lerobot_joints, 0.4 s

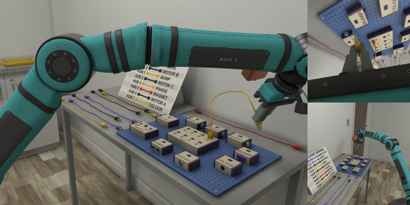R joints 66 36 58 28 100 -112, 512 -769 914, 33 39 -86, -74 67 2, 11. Camera -285 -760 1199, 88 35 -31, 37 -93 0
{"j1.pos": 66.3, "j2.pos": 35.5, "j3.pos": 57.7, "j4.pos": 28.0, "j5.pos": 100.0, "j6.pos": -111.9, "grip.pos": 10}

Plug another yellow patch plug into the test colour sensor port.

{"j1.pos": 70.5, "j2.pos": 34.5, "j3.pos": 65.5, "j4.pos": 40.9, "j5.pos": 109.4, "j6.pos": -122.1, "grip.pos": 0}
